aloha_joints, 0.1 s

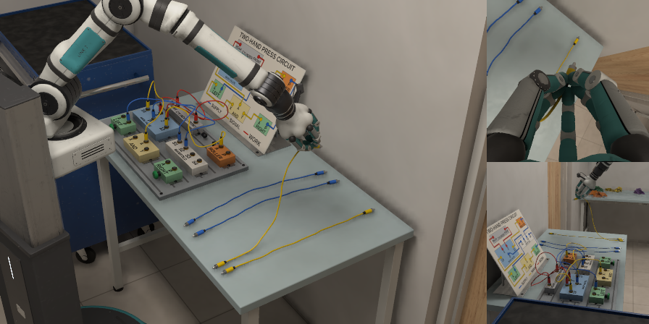R joints 54 33 94 45 34 33, 538 -496 301, 57 -12 -81, -46 -87 -19, 7, tips 0 -12 147, 11 -4 147, 8 9 148, -6 9 147, -10 -4 147. Torso joints 793. Base. Camera -770 -1561 1346, 58 59 -55, 71 -70 0
[0.949, 0.572, 1.636, 0.786, 0.592, 0.576, 0.05, 0.000, -0.012, 0.147, 0.011, -0.004, 0.147, 0.008, 0.009, 0.148, -0.006, 0.009, 0.147, -0.010, -0.004, 0.147, 0.793, 0.000, 0.000, 0.000]

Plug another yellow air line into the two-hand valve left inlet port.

[0.976, 0.414, 1.732, 0.677, 0.627, 0.653, 0.00, 0.000, -0.011, 0.147, 0.010, -0.004, 0.146, 0.006, 0.008, 0.147, -0.005, -0.002, 0.142, -0.002, 0.004, 0.141, 0.793, 0.000, 0.000, 0.000]
